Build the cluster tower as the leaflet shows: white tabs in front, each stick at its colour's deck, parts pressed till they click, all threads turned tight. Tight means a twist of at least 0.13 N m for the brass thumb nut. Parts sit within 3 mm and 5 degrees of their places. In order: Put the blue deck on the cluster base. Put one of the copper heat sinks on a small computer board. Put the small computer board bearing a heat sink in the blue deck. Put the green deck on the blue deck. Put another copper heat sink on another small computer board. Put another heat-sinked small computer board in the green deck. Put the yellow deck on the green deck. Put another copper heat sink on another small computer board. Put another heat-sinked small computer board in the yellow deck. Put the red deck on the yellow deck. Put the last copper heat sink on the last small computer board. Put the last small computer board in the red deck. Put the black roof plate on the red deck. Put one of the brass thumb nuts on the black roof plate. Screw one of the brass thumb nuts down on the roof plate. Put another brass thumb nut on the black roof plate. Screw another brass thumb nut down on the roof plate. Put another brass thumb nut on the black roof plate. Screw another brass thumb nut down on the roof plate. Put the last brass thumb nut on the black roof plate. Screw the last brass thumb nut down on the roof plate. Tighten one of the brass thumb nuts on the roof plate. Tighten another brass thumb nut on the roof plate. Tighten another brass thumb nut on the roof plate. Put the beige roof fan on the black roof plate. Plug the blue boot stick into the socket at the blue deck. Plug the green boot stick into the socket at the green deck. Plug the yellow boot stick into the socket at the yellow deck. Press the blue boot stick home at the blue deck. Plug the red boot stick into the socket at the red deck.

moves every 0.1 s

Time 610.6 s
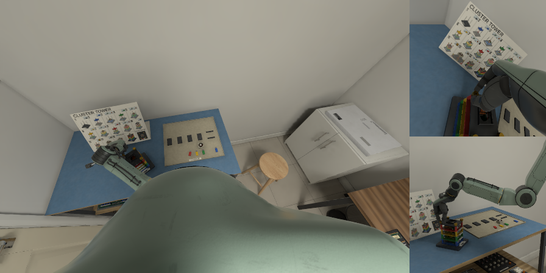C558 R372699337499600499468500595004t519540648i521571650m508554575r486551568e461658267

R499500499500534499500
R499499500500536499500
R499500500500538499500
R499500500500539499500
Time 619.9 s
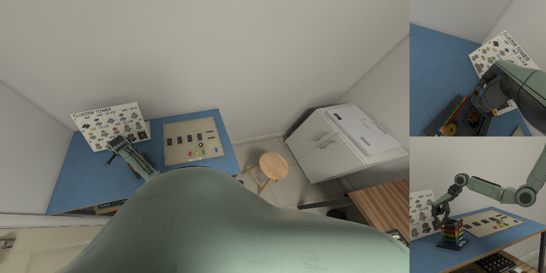C558 R373699337500600499420500560003t519541647i522572649m508553577r486550568e466659270

R500499500501532500500
R500499500501532500500
R499499500500533500500
R499499500500533499500
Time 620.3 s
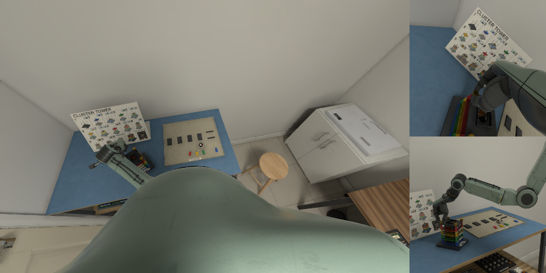C558 R373699337499600499452500588003t519541647i522572649m508554576r486551567e462659267

R499499500500533499500
R499499500500535499500t503511497i501490497r500501500
R499499500500537499500
R499499500501538499500
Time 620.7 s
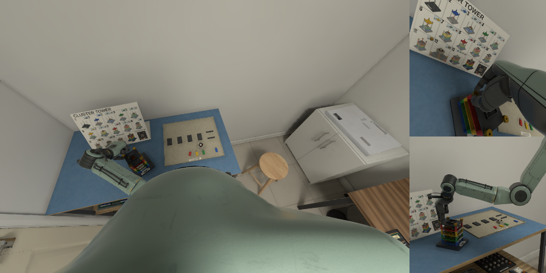C558 R373699337499600499509501600003t519540648i521572649m508554576r486551567e451653269

R499499500500538499500
R499498500500537500500t502510498i501492498
R499498501500513500500t501504499i501496499
R499499501500481499500t500499500i500500499
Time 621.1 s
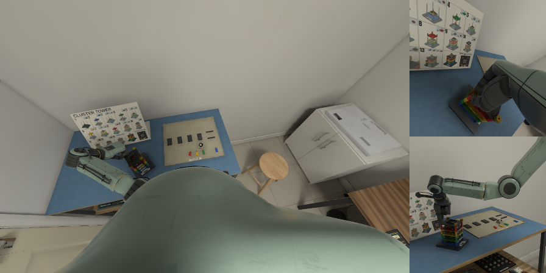C558 R373699337499600500550500587004t519540648i521572649m508553576r486551567e440645272

R500499501500464499500i500500499
R501499500500461500500t501499500i500501500
R501500500500462501500
R500500500501463501500
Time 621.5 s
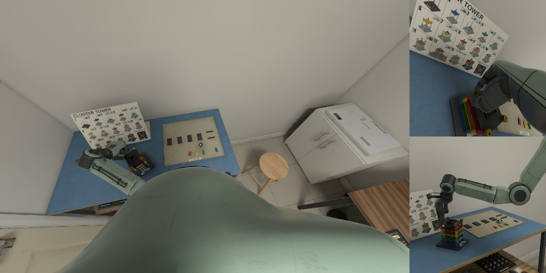C558 R372699337500600499496501600007t520538648i521574649m508553576r486551567e453655268

R500500500501465501500
R500500500500466501500
R501500500500467501500
R501500500500468501500
